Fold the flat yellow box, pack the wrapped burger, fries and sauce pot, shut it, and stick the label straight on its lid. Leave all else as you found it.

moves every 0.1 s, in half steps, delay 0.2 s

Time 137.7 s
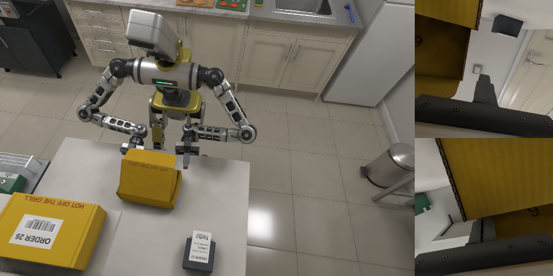C556 R416751373481508402598499481002e358738448 L486734371497489401600500497000e558726413

L415454500502518499500e448502463
L385484508514528497500e431506460
L373504518523538493500e436502465
L376516530530550488500e458490474
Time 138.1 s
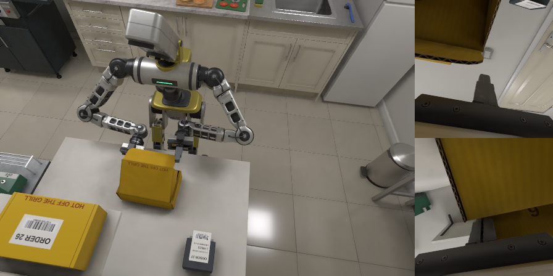C556 R416751373481508402598499481002e358738448 L475716369490478403599500490000e551727409

L393524542534558483500e488476481
L415528553535562480500e514462484
L433534558534564479500e530448488
L443542557533564477500e535442489
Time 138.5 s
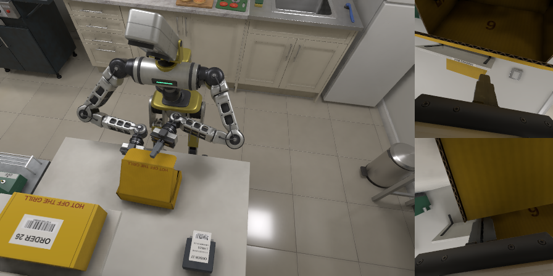C556 R416751373481508402598500481002e358738448 L449719376456500410590497456000e541725402

L459546543527550482500e527458496
L481548516513524491500e515490504
L496538500505508497500
L501520497
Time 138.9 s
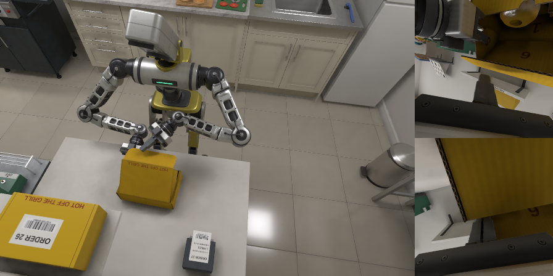C556 R416751373481508402598499481002e358738448 L436727387425527440562499421000e547715400

hold
L502502499
hold
R500498500498502501538
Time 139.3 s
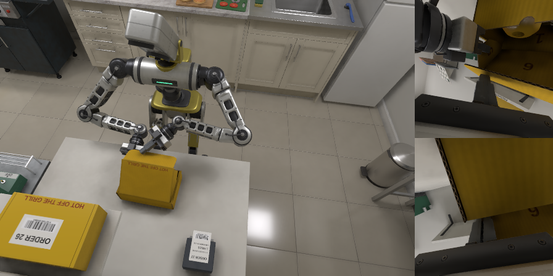C556 R416751373481508402598499481002e358738449 L435732387423529444559500419000e548716401

hold
hold
hold
R503500530
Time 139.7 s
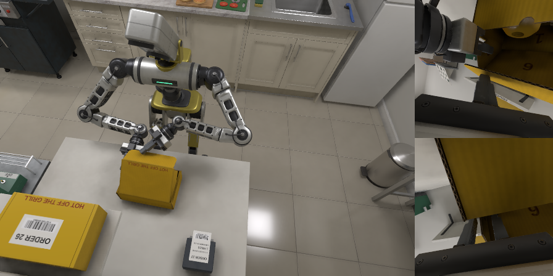C556 R416750373480507402598500480041e359738448 L435732387423529444559500419000e548716401

R511494580500498500500
R493494589500492500500
R453498554498482501500e425444555
R419502511503476501500e405398556
